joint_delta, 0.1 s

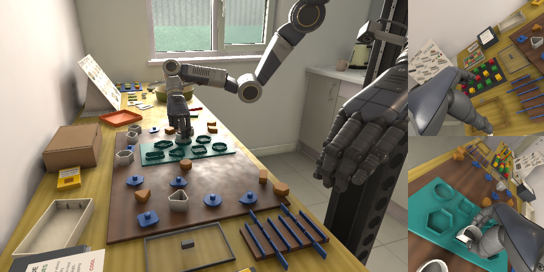R joints 37 38 -16 63 47 -106 -96, 486 -311 920, 0 0 -100, 14 99 0, 29, tips 15 24 124, 24 68 125, 6 68 126, -10 42 56, -22 42 51. L joints 71 48 -61 123 43 -98 21, 432 286 1099, 0 0 -100, -100 0 0, 96, tips 15 12 123, 21 -106 124, 4 -106 125, -13 -107 122, -28 -104 102. Torso joints 687. Base. Camera 745 477 1278, -36 -84 -41, -92 40 -1

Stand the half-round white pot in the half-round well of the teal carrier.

R500495499490497512491502t500498500i500501500m500501500r500499500l501499501 B500500500
